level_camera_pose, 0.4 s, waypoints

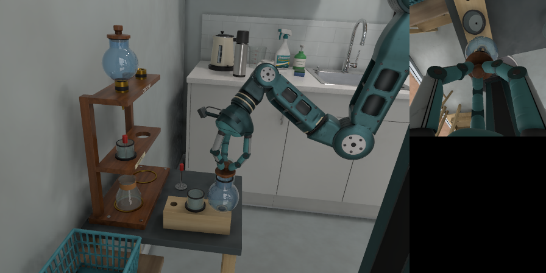R 76 380 705, -12 99 -5, 78 12 62, 15, tips 0 -16 152, 15 8 152, -13 8 152. Camera 588, 2 40 92, 100 -5 0
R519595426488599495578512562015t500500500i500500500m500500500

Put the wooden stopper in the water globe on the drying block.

R520595426483598494577517562000t500509496i488491493m511494494
